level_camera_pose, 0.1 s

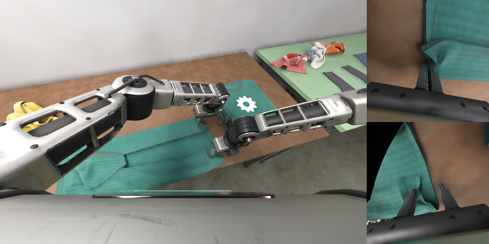R 152 520 174, -15 99 0, 96 15 26, 48. L 87 521 339, -19 98 10, -95 -16 -26, 4. Base. Head 0 58. Camera 1338, 0 85 53, 100 0 0
R538630294485599500596515526048 L522630335481598510405484474004 B500500500 E500500

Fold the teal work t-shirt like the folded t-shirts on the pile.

L521631335481598510405484474000
